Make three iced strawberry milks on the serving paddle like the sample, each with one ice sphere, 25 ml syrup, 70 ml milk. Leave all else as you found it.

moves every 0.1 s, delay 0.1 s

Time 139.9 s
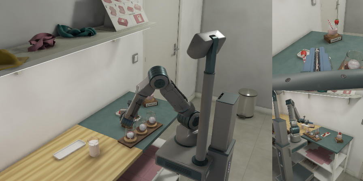C524 R486699625507516598600499493008e525615547

R502512511482500501500
R502508511482500501500
R501501511483500502500
R501495510483500502500
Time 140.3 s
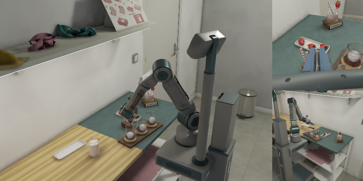C524 R486703630507540592600499493008e530609556

R502492510482500502500
R502492509482500502500
R501496507482500502500
R500505505482500502500
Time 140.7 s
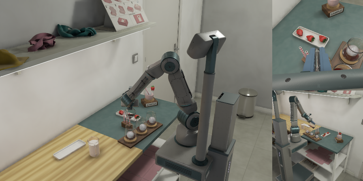C524 R487701634506562578600499493008e542602567

R500512504483500502500
R500514502484500502500
R499512501486500502500
R500508500490500501500
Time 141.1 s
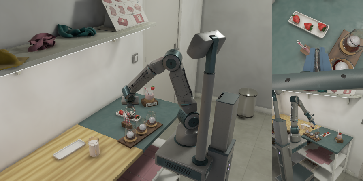C524 R486705635504579561600500493008e546600573

R500506500493500501500
hold
hold
hold
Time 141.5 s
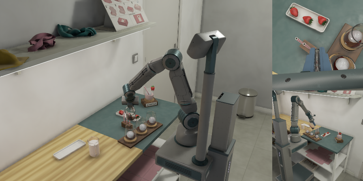C524 R486707635503584555600500493008e545600575

hold
R501495499
R500489496499500499500
R497483489
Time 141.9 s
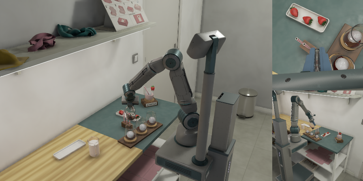C524 R486706635504584555600500493008e546600575

R494481481499502500500
R491485468497505501500
R488490457494509501500
R486497451492512501500
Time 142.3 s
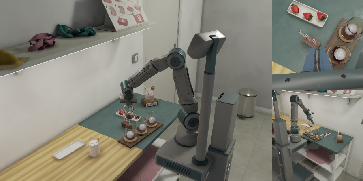C524 R484700625506585552599500489008e550599574

R486502450491514502500
R487505451490515503500
R487507451490516503500
R486509451490516503500
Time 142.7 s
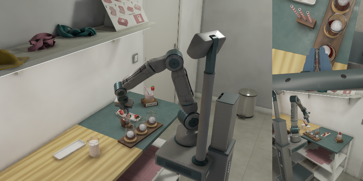C524 R479700604512591539595500469008e547600571

R485510451491515504500
R485511451491515505500e488505488
R486513452491516506500
R485515452491516506500
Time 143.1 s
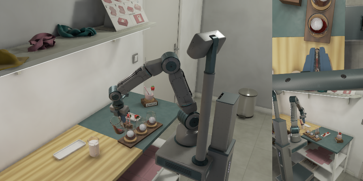C524 R474705583514596524586500449008e542602567

R485516453492515506500
R486518455492515507500
R486521456493515508500
R486525459493515508500
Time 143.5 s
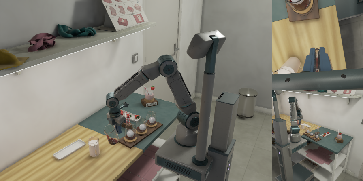C524 R468712564510599510572500431008e537605562

R486528460493515508500
R487531462494515508500
R488534465494515508500e485512481
R489536468495513507500e484514480
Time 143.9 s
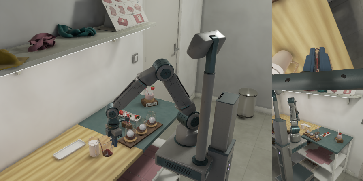C524 R463725547500600500555500417008e531608557

R490537472497509506500
R492533480498505504500
R495528487
R498521495
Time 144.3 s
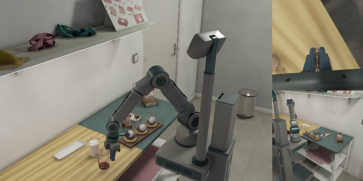C524 R460739537493600496545500411008e524615549

R500514499500500501500
R501506500
R500501500
hold
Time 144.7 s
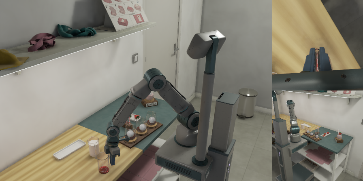C524 R460745536493600496545500411008e520618547

hold
hold
R501499500500500500540
R501500500500500500540
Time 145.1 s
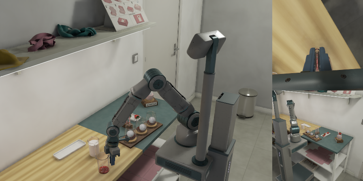C524 R459745536493600496545500411009e520618547

R500500500500500500527
hold
R500497501
R501490501
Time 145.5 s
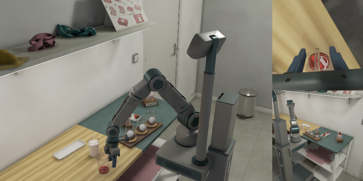C524 R459745536493600497545500411050e520618547

R504481502
R511471505500497500500
R517467509501494499500
R522475512502488497500
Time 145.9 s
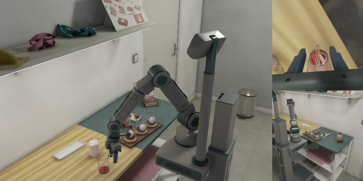C524 R462736537493600496547500412050e525614549

R523486513503484495500
R522492514503483495500
R518491515503482496500
R511490517504482496500
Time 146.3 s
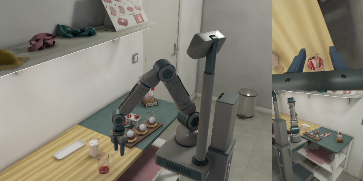C524 R471729543499600499565500424050e533608555

R503488519504482496500
R495488519504482496500
R490487518504483496500
R486488516505483497500
